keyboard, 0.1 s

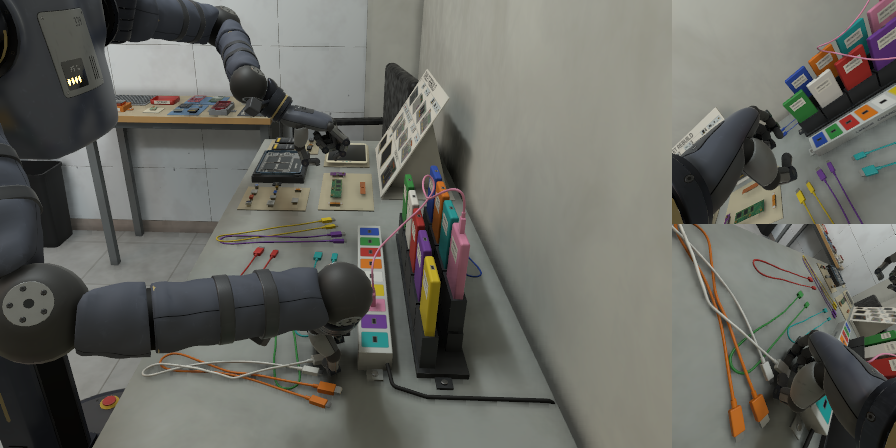R -10 528 609, 17 98 7, -36 -1 93, 4, tips 17 33 107, 18 61 108, 6 43 74, -10 40 66, -21 39 60. L -14 351 1008, 29 96 -1, -96 29 3, 14, tips 18 -27 107, 17 -68 108, 7 -43 74, -10 -40 66, -21 -39 60. Base. Camera 1265, 0 44 90, 100 -1 0

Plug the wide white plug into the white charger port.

R> x4 thumb 0 7 -4 index 1 -6 -4 middle 0 0 -1 ring 0 0 -2 little 0 0 -2
